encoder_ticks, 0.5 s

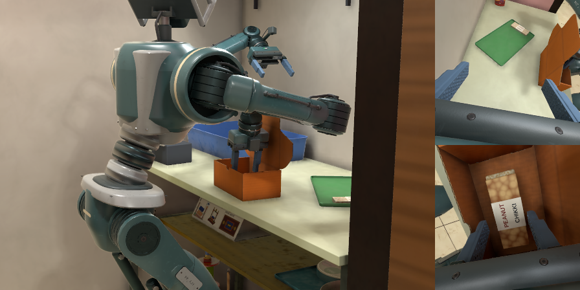R joints 75 18 -91 120 71 -80 18, 301 39 810, 2 21 -98, 100 -10 0, 58. L joints 87 40 -51 40 116 -107 -76, 577 296 1068, 0 -82 -58, -100 0 0, 110. Torso joints 313. Base. Camera -660 -1556 1231, 47 86 -18, 88 -48 0
2899,2247,1008,3411,2851,1135,2252,58,3041,2501,1472,2504,3373,826,1188,110,313,0,0,2048

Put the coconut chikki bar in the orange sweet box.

2982,2353,1126,3575,2990,1048,2359,58,3041,2501,1471,2501,3373,825,1186,110,313,0,0,2048
